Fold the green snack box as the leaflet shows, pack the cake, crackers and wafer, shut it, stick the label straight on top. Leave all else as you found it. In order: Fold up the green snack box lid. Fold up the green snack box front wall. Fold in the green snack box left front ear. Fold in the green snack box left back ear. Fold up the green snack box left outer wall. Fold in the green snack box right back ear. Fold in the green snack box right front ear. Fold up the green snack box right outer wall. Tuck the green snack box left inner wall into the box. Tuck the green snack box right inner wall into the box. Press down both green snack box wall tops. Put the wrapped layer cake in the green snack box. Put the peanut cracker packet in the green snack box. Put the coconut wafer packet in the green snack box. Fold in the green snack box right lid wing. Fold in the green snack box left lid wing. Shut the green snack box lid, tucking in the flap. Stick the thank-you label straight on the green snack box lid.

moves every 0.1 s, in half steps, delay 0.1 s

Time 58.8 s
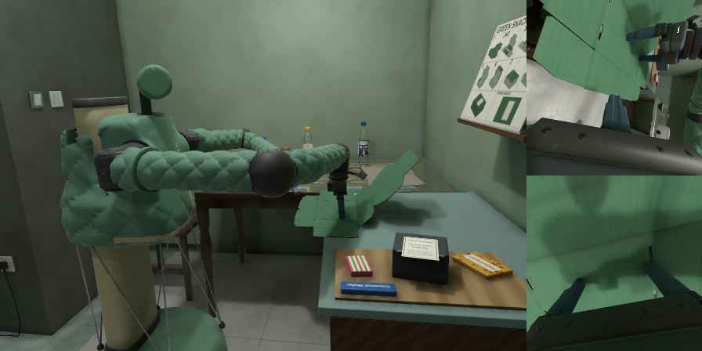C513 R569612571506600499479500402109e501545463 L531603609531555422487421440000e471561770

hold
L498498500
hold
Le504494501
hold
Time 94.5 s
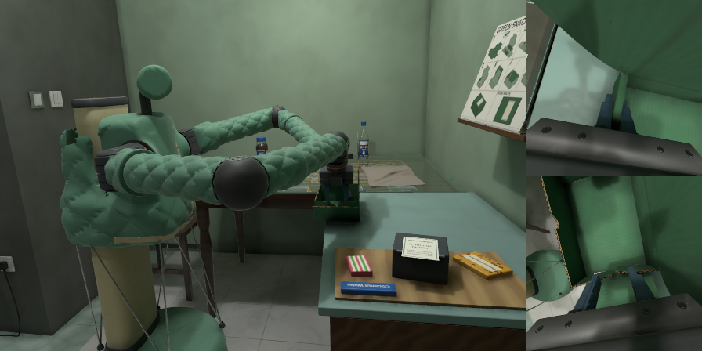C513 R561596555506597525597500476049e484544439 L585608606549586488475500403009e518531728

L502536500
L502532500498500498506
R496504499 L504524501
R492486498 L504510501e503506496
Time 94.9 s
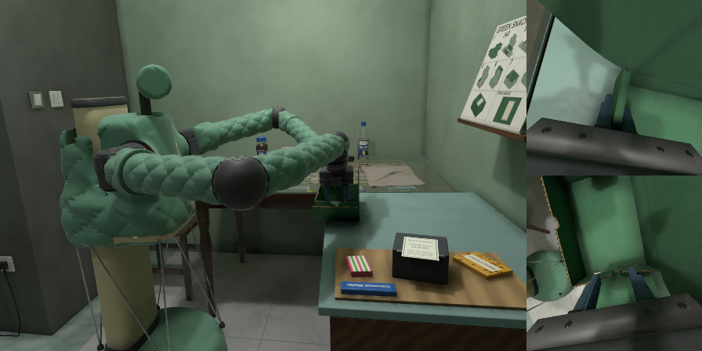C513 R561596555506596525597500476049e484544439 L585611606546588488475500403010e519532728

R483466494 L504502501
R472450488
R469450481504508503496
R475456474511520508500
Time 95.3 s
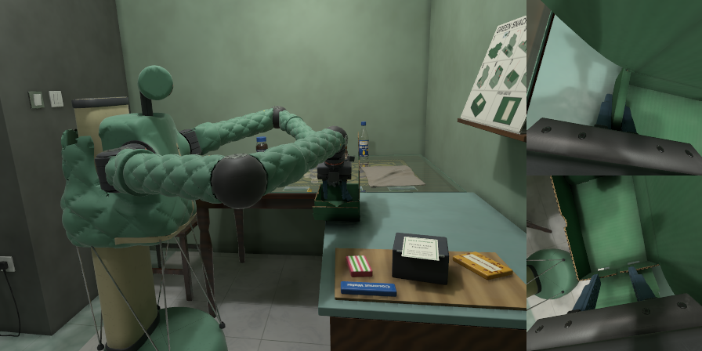C513 R558591554506597525597501476050e482541437 L585611606546588488475500403009e519531728

R482464468514526513496e471500472
R487466465515530515500e473502474
R493466466515530515496e473504474
R495468466515530515500
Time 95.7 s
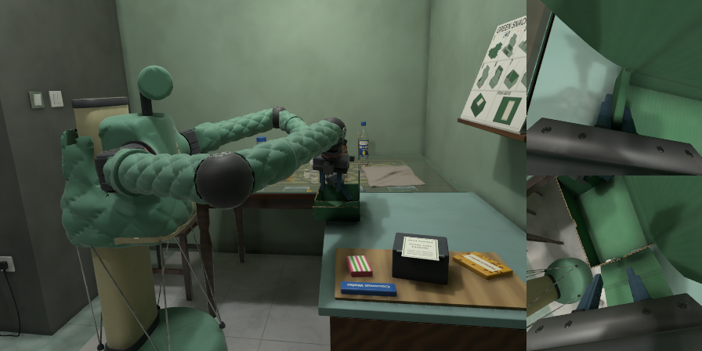C513 R554582548503594533590511459042e475540431 L585610606546588488475500403009e518531728

R499472465515528515496 L502504500
R503474464516530513500
R504476460516530513496
R502480458515530515500
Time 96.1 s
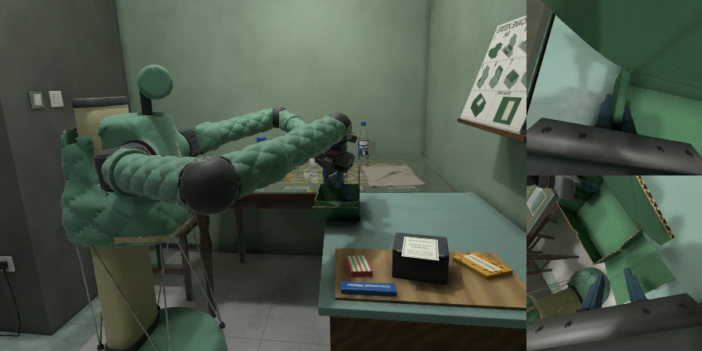C513 R555575539502590545575529440030e466541423 L585610606546588488475500403009e519530728

R500488459515530515496
R498496461516530513500
R496504460516530513496e464520474
R494508460516530513500e464516476 L502502500499498494500
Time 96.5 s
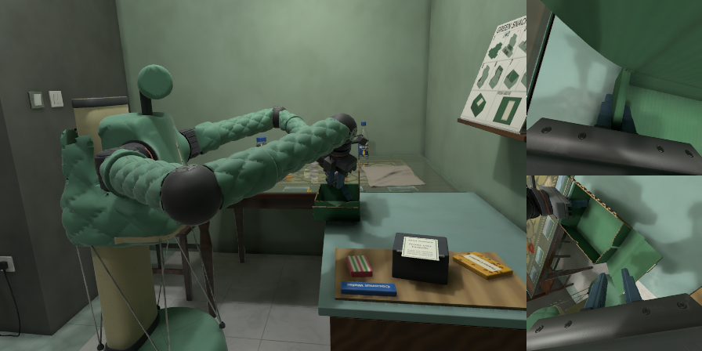C513 R555574530503584554555544429022e457544417 L585610606546588488475500403009e519530728

R492512458516528513496e462522476
R493514456516528513500e460528476
R494514458516530513496e460518478
R494518460515530515500e463520480
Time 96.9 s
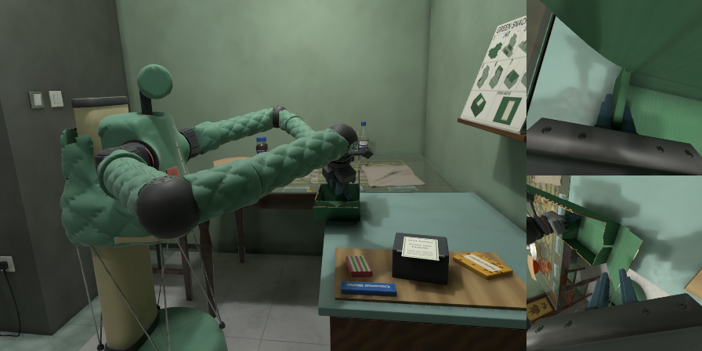C513 R554576522507578562536556425018e450547412 L585610606547587488475500403009e519530728

R495516464515530515496
R497518467516530513500
R498528469516530513497
R501534474514528513500
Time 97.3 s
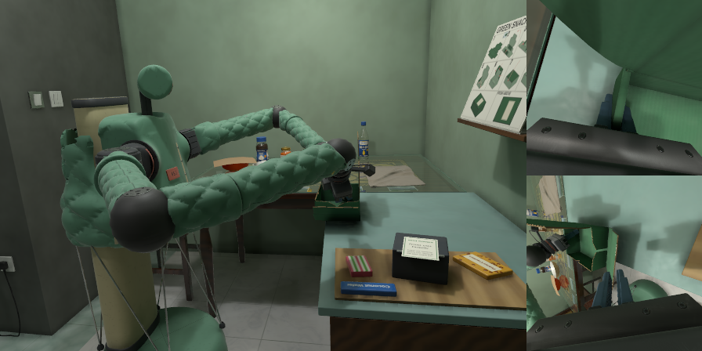C513 R553582512515571569509569428004e437552406 L585610606547588488475500403009e519530728

R502540480514528513497
R505542485515530515500
R504532491512524511500
R501512496
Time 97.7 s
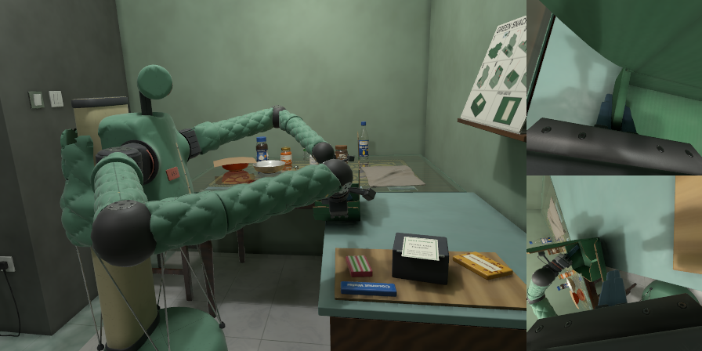C513 R554590508522566572488575435000e433555404 L585610606547588488475500403009e519530728

R498500500502502500500e509498504
Re511496504
hold
hold
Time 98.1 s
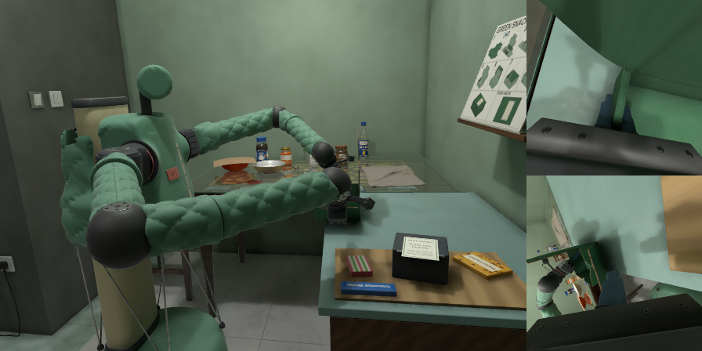C513 R554592507524564573484577438000e431555404 L585610606547588488475500403009e519531728

R508500532498500500500 L500504502499500496490
R518506563
R520514571
R519518569500500500540 L502504502
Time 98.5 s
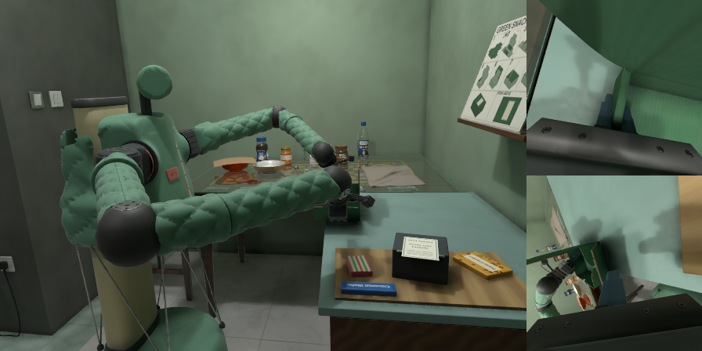C513 R557593516524564572484576438000e439556407 L585610606547588489475501403009e519530728

R514500564506500499540e550510524
R513476558513500497540e539510520
R513472558513500495540e537512520
R514478562511502496530
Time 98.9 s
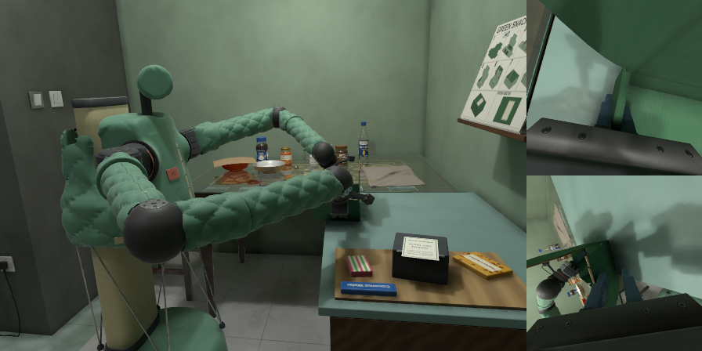C513 R560592529525560576485580442048e447557411 L585610606547588488475501403009e519530728

R516484564509500498500
R516486562507500497500
R516494564
R514498562e554500535
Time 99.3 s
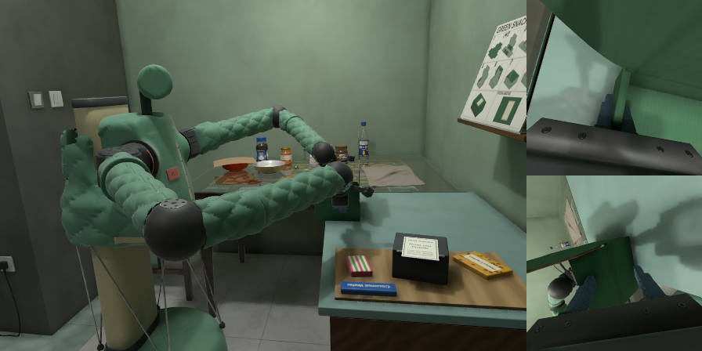C513 R564590541526555579486583447068e454558415 L585610606546588488475500403009e519530728

R513506558506500499500e543514529
R510514549511500498500e534528525
R506516532496500501500
R501508516477500503500
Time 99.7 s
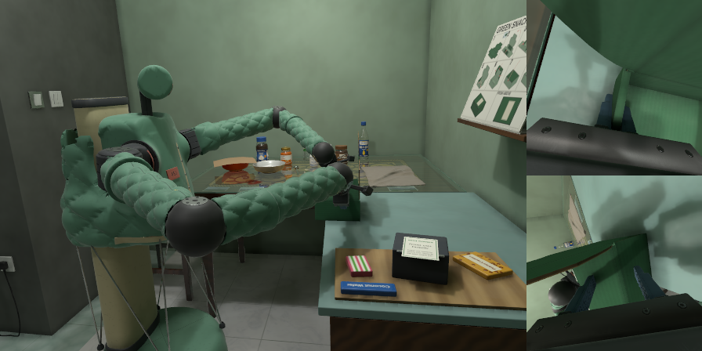C513 R567592554526552581486586450068e464559421 L585610606546588488475500403009e519530728

R500506510466502505500
R500506508464502507496
R503506505465504503500
R504506503465508499494
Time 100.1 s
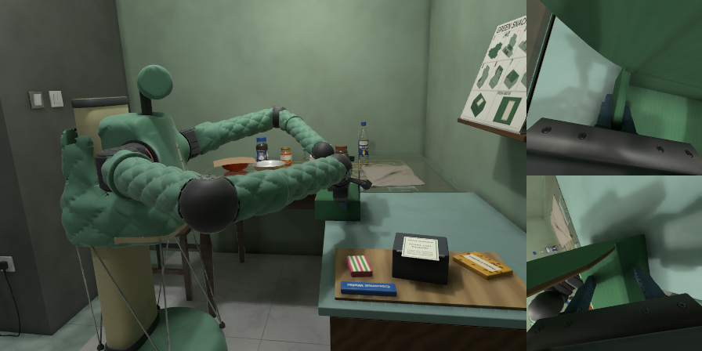C513 R568594556525568569483573434068e469548425 L585610606547588488475500403009e519530728

R504506501466510497500e535432538
R506506499466510495497
R507506497467510493500
R507508497467510491497
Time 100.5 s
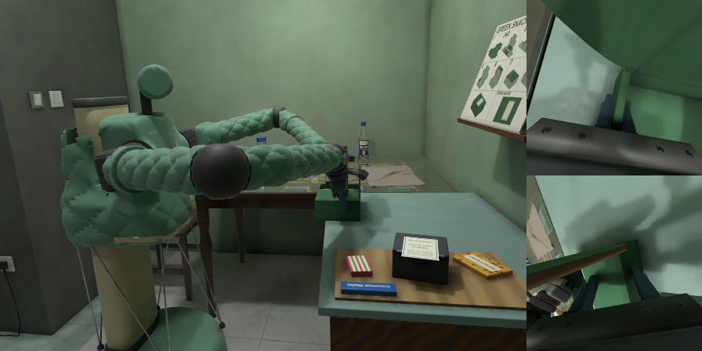C513 R569596557531583546479553418059e476530433 L585610606546588489476500403009e519530727

R507508497467510491500
R507508497465508491497e535452550
R507506497465506491500e534454552
R505506495465506491496
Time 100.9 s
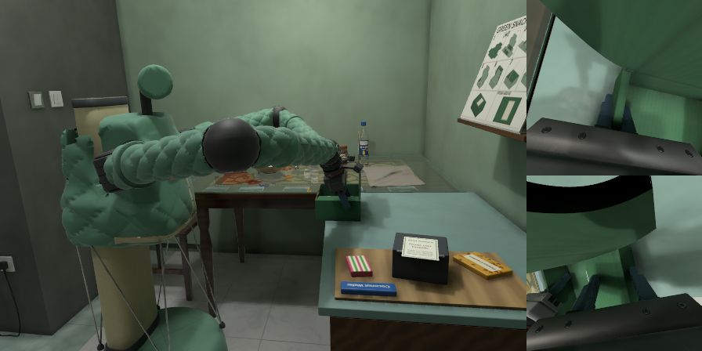C513 R571597556538589526477536410053e481522440 L585610606546588489476500403009e519530727

R503510495466506495500
R501516496467504500493
R499528496475500503500e535488550
R499540496481500504500
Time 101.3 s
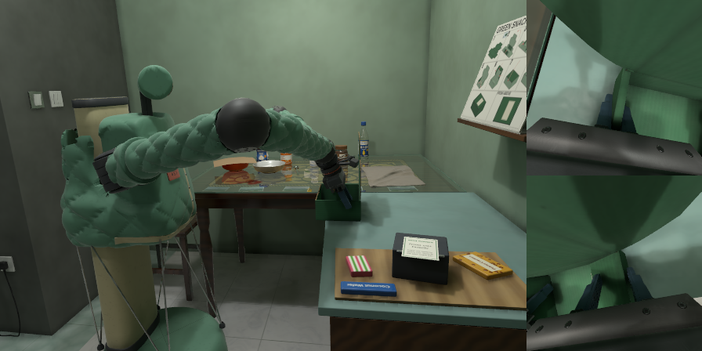C513 R572600555542591502474514404043e487513450 L585610606546588489476500403009e519530727

R499544496484500501500
R499538496484500497475
R497518487488500489500
R495506483495500487490
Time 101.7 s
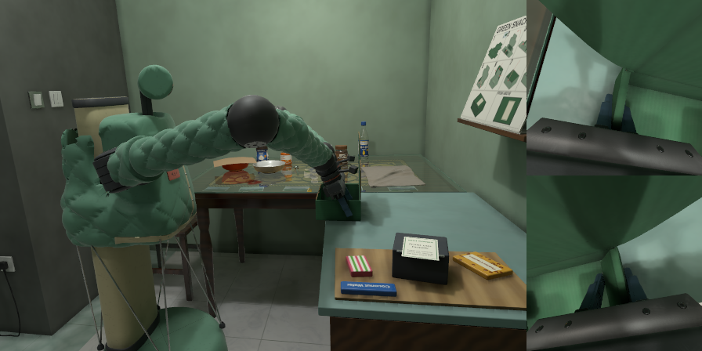C513 R572608554543589489475500403027e491512457 L586610606547588489476501403009e519530727

R498508481496502491490
R498508487496502497490
R500508490496502499490
R500508492496502501490
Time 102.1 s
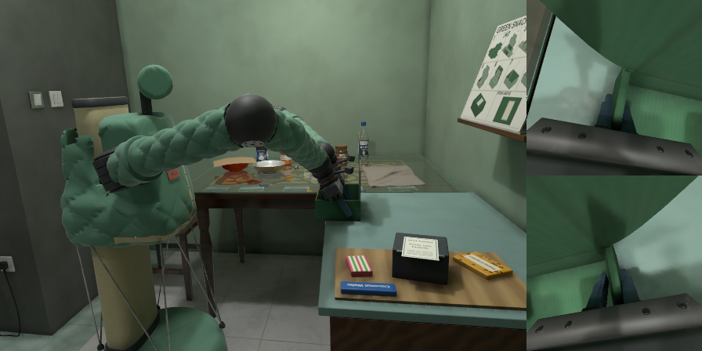C513 R572608553549587489475502403020e490513455 L585610606546588488475500403009e519530727

R499508494496502501491
R501508494498502502492
R501508496498500502493e510504512
R500508498498500502495
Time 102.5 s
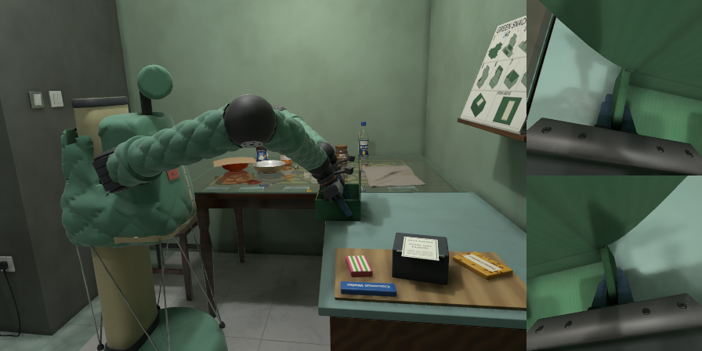C513 R572608552549586488475501403009e490512455 L585610606546588489476501403009e519530727

R500506500498502502495
hold
hold
R500518500500502500506
R500530500
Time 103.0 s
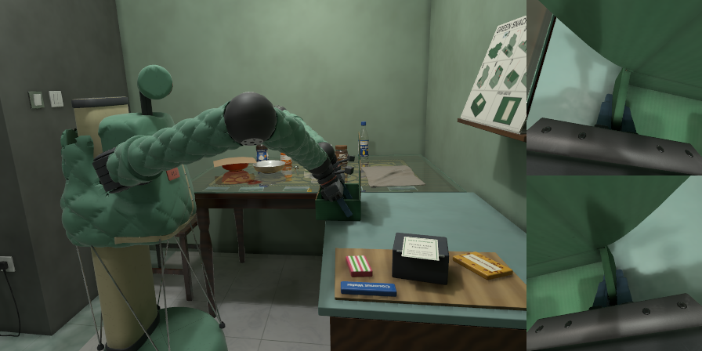C513 R572608552548587487475499403009e490511456 L585610606547588489476501403009e519530727

R500540500
R500548500
R500542500500502502506
R500534498
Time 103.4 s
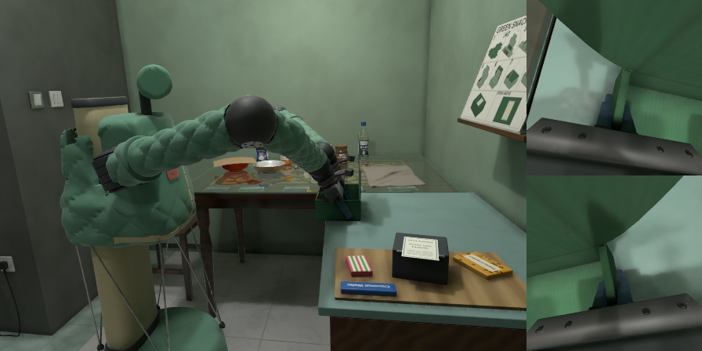C513 R572610552548587487475500403009e491513456 L585610606547588489476501403009e519530727

R502520498
R502508498e508506510
R502504498
hold
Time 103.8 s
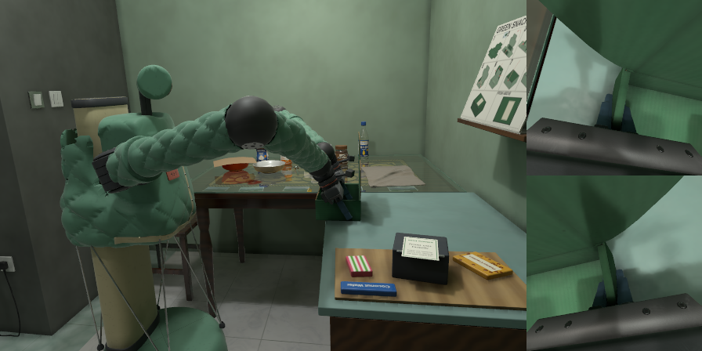C513 R572610552547588488475499403009e491513456 L585610606547588489476501403009e519531727

hold
hold
hold
R502486498 L498486498497500495506
R501470494 L497470493
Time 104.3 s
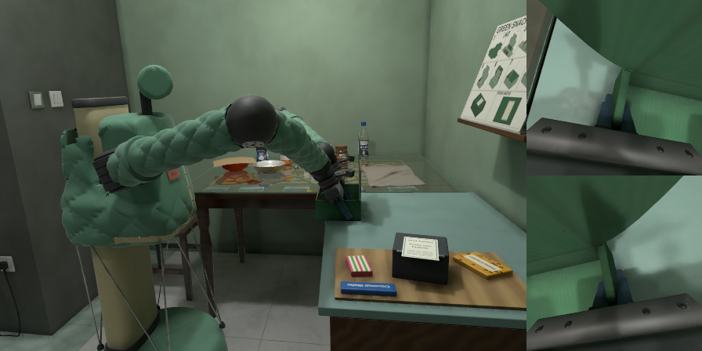C513 R572610552547588487475499403009e491513456 L586610606547588489476501403009e519530727

R497472473 L493470472
R494484448e478502469 L490482447500500498500
R495496434500500500500e473506462 L489492433e539494439
R495498434500500500500e473508462 L489496433500500500500e537496438
